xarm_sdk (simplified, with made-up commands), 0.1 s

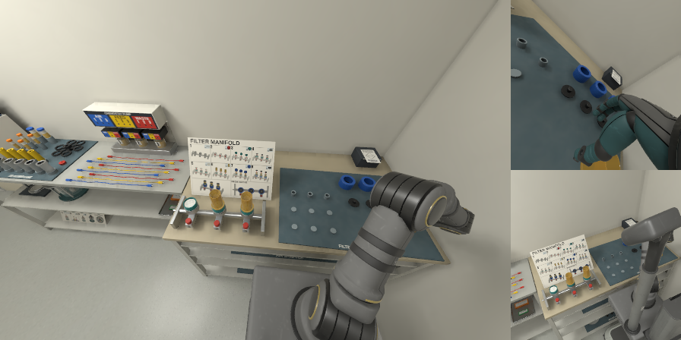R 403 -340 936, 0 1 -100, 99 -12 0, 58, tips 12 4 104, 18 75 105, 4 74 105. Base. Camera 19 167 1550, 68 8 -73, 11 -99 0
arm.set_servo_cartesian([403.4, -340.5, 935.5, -179.8, -0.4, 83.0])
arm.set_gripper_position(613)
arm.move_thumb(12.2, 3.6, 104.5)
arm.move_index(18.0, 74.5, 105.2)
arm.move_middle(3.7, 74.3, 105.4)
base.move(0.0, 0.0, 0.0)

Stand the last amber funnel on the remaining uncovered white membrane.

arm.set_servo_cartesian([404.5, -405.3, 923.2, -179.8, -0.4, 73.4])
arm.move_thumb(12.3, 4.3, 104.5)
arm.move_index(18.0, 73.9, 105.2)
arm.move_middle(3.8, 74.5, 105.4)
base.move(-0.1, 0.0, 0.0)
